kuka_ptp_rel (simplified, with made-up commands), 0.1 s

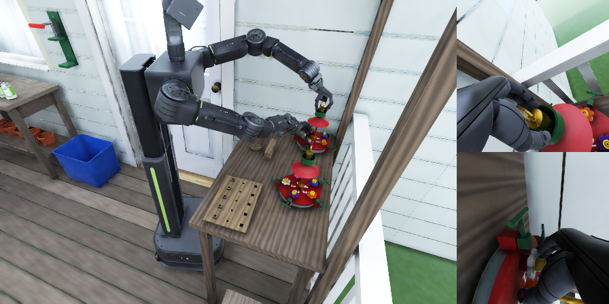R joints 64 -9 -93 43 21 -23 1, 653 154 49, 70 -12 -70, 23 97 6, 45, tips 8 12 104, 14 71 105, 3 69 105, -10 70 102, -23 71 92. L joints 107 21 -123 68 82 -50 62, 691 141 226, -1 -1 -100, -99 -11 1, 35, tips 14 -16 105, 20 -64 106, 6 -63 105, -8 -34 51, -18 -33 46. Torso joints 768. Base. Camera 318 -921 774, -6 78 -62, 100 7 0

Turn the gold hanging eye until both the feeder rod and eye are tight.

L: PTP_REL {A1 -1.07, A2 -3.43, A3 0.21, A4 -4.65, A5 1.20, A6 -6.45, A7 6.80}
L: GRIP(35.7)
L: SET_ring({ring_x 0.1, ring_y 0.0, ring_z 1.0})
L: SET_little({little_x -0.2, little_y 0.4, little_z 3.3})
